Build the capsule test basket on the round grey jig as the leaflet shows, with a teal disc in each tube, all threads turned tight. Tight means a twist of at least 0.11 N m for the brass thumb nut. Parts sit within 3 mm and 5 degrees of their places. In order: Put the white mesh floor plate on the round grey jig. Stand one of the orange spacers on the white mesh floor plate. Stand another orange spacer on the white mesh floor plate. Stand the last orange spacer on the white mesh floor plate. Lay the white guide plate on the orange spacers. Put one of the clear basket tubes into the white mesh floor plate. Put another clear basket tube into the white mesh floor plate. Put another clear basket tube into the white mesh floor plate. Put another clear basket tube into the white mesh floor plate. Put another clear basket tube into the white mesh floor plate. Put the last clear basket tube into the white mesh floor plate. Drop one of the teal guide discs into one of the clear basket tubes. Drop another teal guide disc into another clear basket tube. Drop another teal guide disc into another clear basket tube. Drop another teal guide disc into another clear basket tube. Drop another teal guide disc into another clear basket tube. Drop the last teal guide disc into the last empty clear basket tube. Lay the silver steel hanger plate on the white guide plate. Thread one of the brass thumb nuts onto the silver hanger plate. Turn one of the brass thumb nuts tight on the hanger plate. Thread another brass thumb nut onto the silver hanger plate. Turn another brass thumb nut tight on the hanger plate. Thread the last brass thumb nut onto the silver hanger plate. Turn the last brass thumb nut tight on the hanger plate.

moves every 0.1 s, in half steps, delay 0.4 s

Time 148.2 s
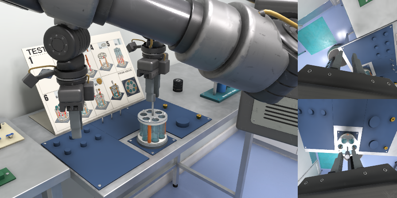C525 R503589448500600500545500589027e537499496 L459589396500600500486500599029e461498339

R514476562500472500500e540462535
R519502573500468500500e534488551
R518524581500464500500e529506560
R518540581500462500500
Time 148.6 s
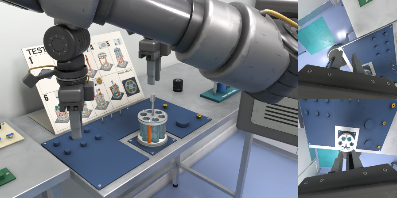C525 R504575452500600500538500592027e544486498 L459589396500600500486500599029e461498339

R520552581500462498500
R519558577500462500503
R519562575500462500500
R517562573500462500500
